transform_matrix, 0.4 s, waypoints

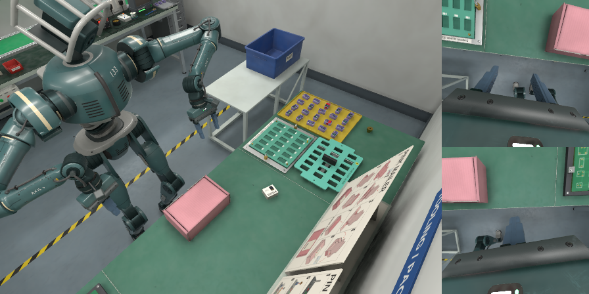R 389 -235 971, 33 5 -94, 14 -99 0, 0. L 388 234 968, 33 -4 -94, -14 -99 0, 70. Base. Camera 974 -324 1755, -46 49 -74, 77 64 -6
right matrix: 0.932 0.140 0.333 0.389 0.133 -0.990 0.045 -0.235 0.336 0.002 -0.942 0.971; gripper: 0.000
left matrix: 0.934 -0.137 0.330 0.388 -0.130 -0.991 -0.044 0.234 0.333 -0.002 -0.943 0.968; gripper: 0.070
base: 0.000 0.000 0.000

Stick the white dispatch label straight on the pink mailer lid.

right matrix: 0.932 0.140 0.333 0.389 0.132 -0.990 0.047 -0.235 0.337 0.000 -0.942 0.970
left matrix: 0.934 -0.139 0.329 0.388 -0.132 -0.990 -0.043 0.234 0.332 -0.003 -0.943 0.967
base: 0.004 -0.020 0.036
